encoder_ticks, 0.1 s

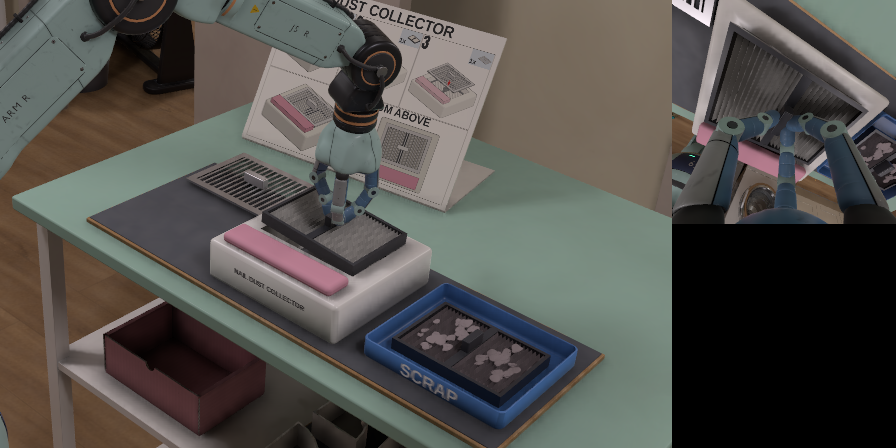R joints 21 32 76 10 64 65, 531 -177 915, 1 10 -99, 0 -99 -10, 6, tips 0 -14 146, 5 8 143, -5 8 143. Torso joints 198. Base. Camera -545 -1011 1701, 68 53 -51, 65 -76 7
2283,2414,2914,2165,2775,2787,6,0,-14,146,5,8,143,-5,8,143,198,0,0,2048

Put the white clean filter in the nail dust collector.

2283,2419,2917,2166,2768,2785,23,0,15,127,-19,-11,120,18,-11,120,198,0,0,2048
